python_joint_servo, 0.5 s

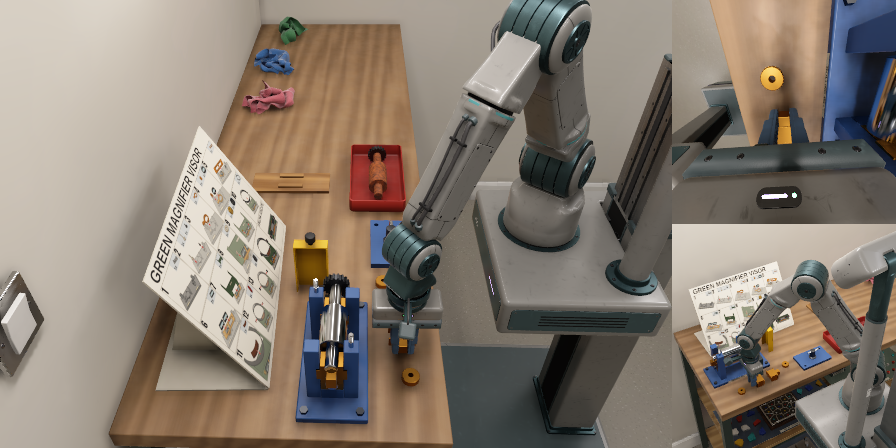R joints -53 28 -9 122 8 31 -53, 355 299 889, 0 0 -100, 100 1 0, 15. Torso joints 526. Base. Camera 431 913 1684, 4 -76 -65, -100 -4 -2
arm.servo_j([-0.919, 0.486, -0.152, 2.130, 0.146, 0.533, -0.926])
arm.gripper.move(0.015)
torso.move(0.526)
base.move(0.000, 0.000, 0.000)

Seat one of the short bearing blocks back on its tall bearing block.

arm.servo_j([-0.932, 0.395, -0.168, 2.085, 0.111, 0.666, -0.896])
arm.gripper.move(0.000)
